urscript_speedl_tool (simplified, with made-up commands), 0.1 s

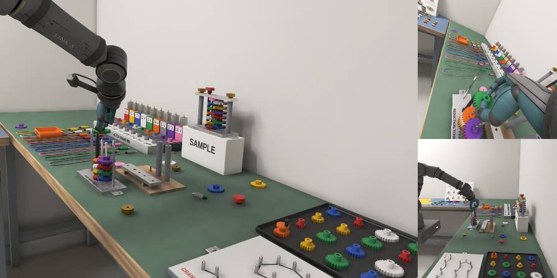R -262 196 899, -26 96 6, 5 -5 100, 6, tips 15 26 90, 15 51 92, 6 37 55. Base. Camera 333, 1 22 98, 100 -7 0

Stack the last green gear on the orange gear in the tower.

speedl(in_tool([0.000, 0.000, 0.000, 0.00, 0.00, 0.00]), a=5)
rq_move(249)
set_thumb([0.000, 0.000, 0.000])
set_index([0.000, 0.000, 0.000])
set_middle([0.000, 0.000, 0.000])
set_base([0.000, 0.000, 0.00])
